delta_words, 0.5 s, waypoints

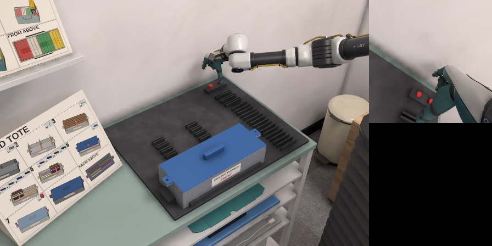R 104 1007 1422, -3 100 5, -57 -6 82, 72, tips 15 -12 123, 15 106 124, 6 44 75, -10 40 66, -22 39 59. Base. Camera 1106, -1 67 75, 100 1 0

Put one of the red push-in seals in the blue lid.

R left 2 down 5 away 2 close 24t500518501i500484501m500499500r500500499l500500500 B500500500
